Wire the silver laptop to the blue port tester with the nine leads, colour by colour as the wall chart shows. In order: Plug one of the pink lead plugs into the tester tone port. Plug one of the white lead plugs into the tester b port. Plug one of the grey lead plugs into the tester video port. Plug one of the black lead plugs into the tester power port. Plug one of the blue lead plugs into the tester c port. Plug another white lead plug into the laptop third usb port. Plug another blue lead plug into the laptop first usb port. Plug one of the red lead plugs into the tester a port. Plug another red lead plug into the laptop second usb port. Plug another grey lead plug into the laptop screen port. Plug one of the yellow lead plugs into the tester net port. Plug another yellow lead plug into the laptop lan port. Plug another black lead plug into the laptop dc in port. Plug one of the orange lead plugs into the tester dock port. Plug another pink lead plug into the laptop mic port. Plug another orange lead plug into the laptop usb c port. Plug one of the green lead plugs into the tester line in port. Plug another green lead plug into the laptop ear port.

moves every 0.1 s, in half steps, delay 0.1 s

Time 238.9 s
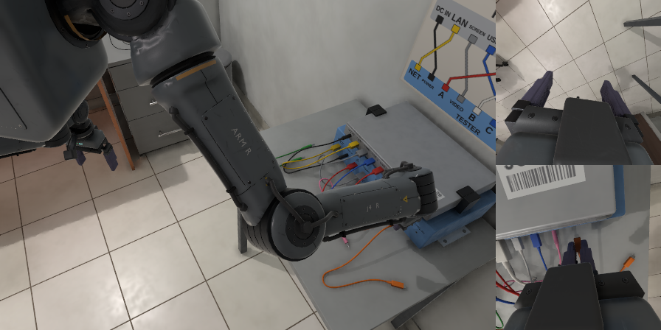C550 R603692366530594514543500410012e520606317 L394698418500600500598500482094e336625355

R501510502
R502504499
hold
R500500500
hold
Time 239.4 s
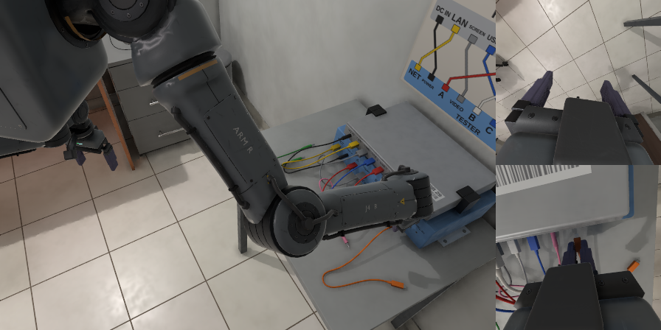C550 R603695366530594514544500410012e520607318 L394698418500600500598500482094e336625355

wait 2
R505500502
R509500504
R510500506
R509500504
R512498505
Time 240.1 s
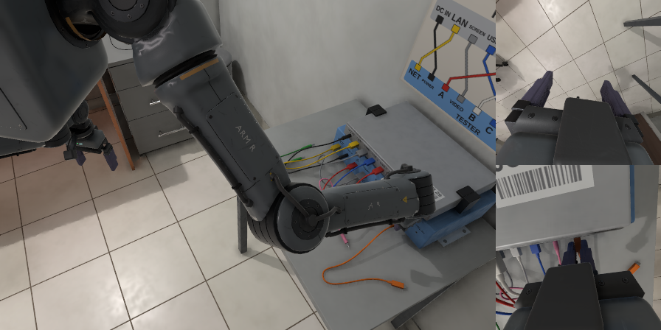C550 R605695367530594514544500410012e521607319 L394698418500600500598500482094e336625355

R515496508501500497500
R516496510
R522492511503500496500
R525490514
R527490513503502494500
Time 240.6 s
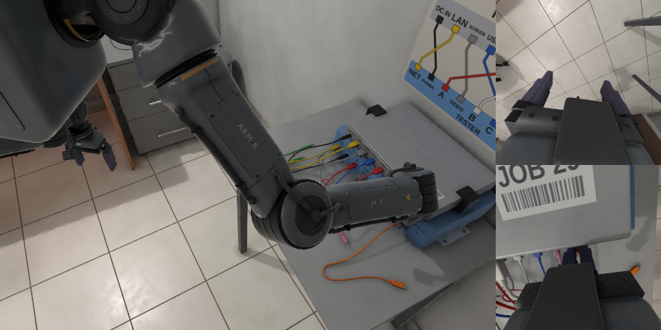C550 R606695368530594514544500410012e523606321 L393698417500600500598500482094e336625355

R527490513
R519490510
R509494504501500497500
R499500498500500500500
R495502496501500502500
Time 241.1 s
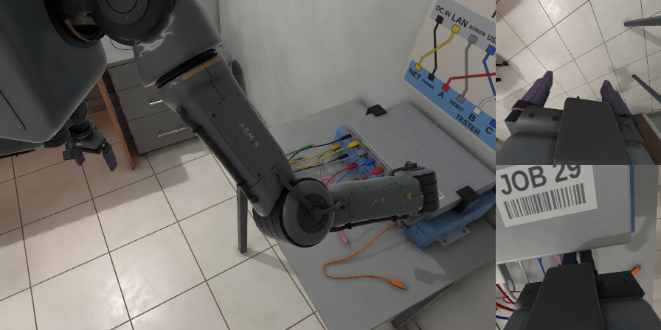C550 R607695369530594514543500410012e524606322 L394698418500600500598500482094e336625355

R494502497
R494502497498500501500
hold
hold
R494504497499500503510
R494504497499500503508
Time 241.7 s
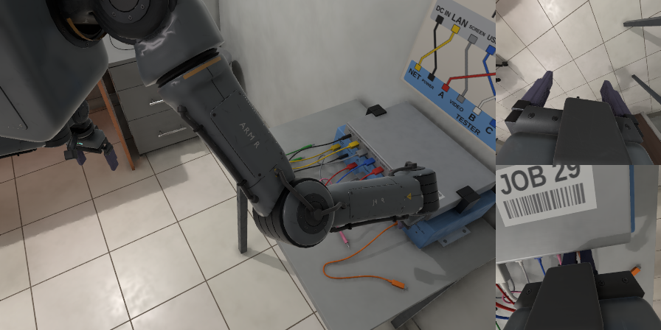C550 R607695369530594514543500410012e523607321 L394698418500600500598500482094e336625355

hold
hold
R495502496
hold
Re491510505
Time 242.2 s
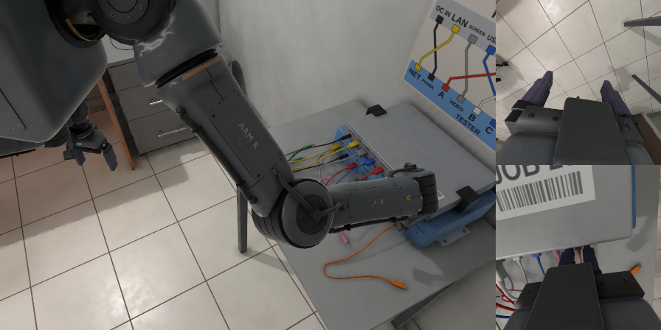C550 R606695368529595514543500410020e523607321 L394698418500600500598500482094e336625355

R501498502e474530520
R498500501500500500500e461544534
Re457546543
Re459542548
Re463536551
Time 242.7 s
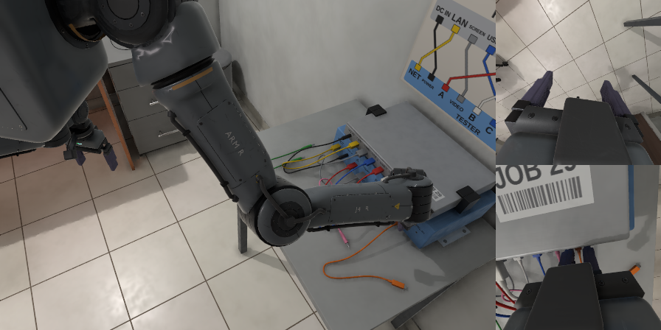C550 R606695368529595514543500410020e516615328 L394698418500600500598500482094e336625355

Re465532554
Re468530555
Re472524555
Re475520556
Re477516555
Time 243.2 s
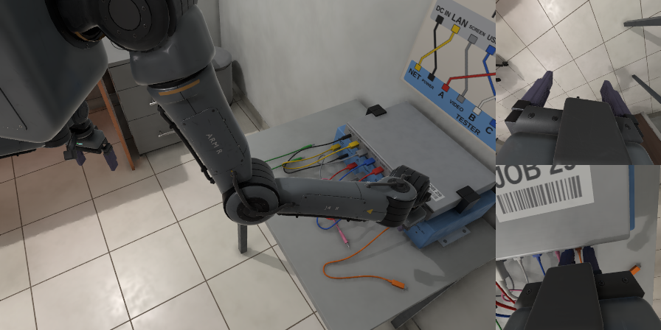C550 R606695368529595514544500410020e507624343 L394698418500600500598500482094e336625355

R503498501e481512550
R499484498e483508536
R494464497
R494442497
R495426498
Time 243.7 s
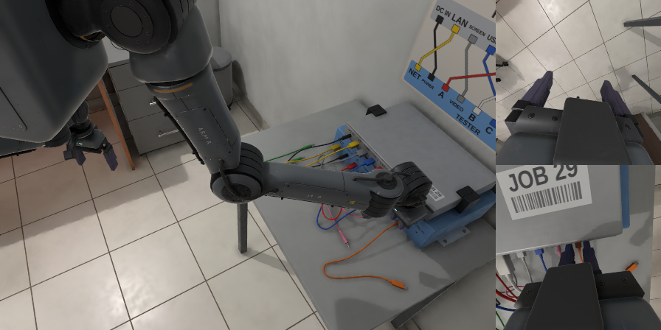C550 R605691368529595514543500410020e501627355 L394698418500600500598500482094e336625355

R495426498
R490440498
R486462498501506502500
R485480501499514503500
R479488499500522504500
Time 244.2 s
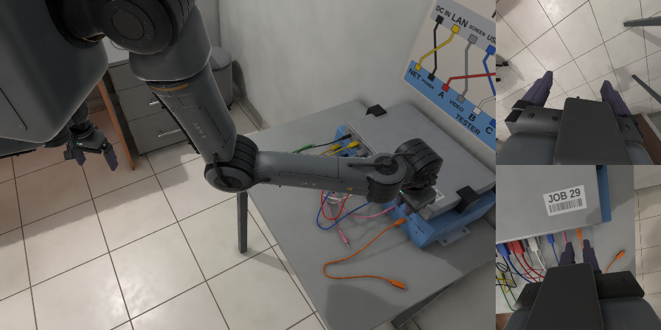C550 R603674367529595514542500409020e498627362 L394698418500600500598500482094e336625355

R470492498502528508500
R463496499500532509500
R461500498500534509500
R458502497502534508500
R456502498502534508500
